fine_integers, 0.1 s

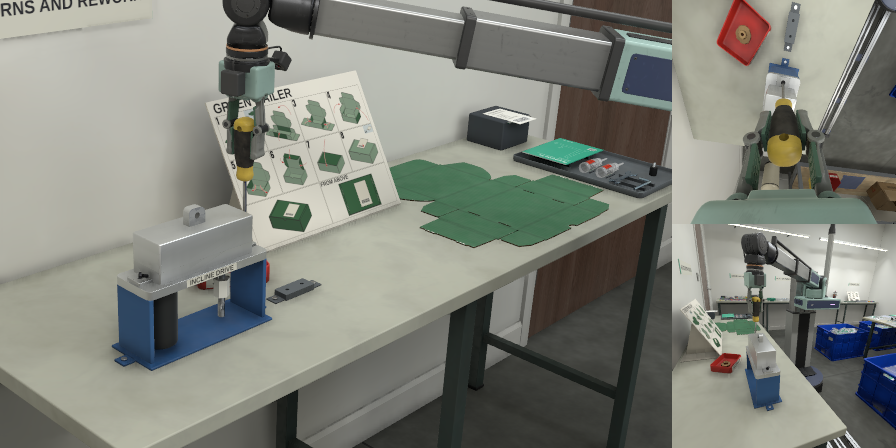R 621 -626 1074, 0 0 -100, -23 97 0, 31. Camera 1678 520 1581, -69 -62 -38, -68 73 5
62089,-62641,107429,3712,-31171,12,3075

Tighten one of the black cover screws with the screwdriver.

61845,-62465,107429,13906,-28147,25,2744
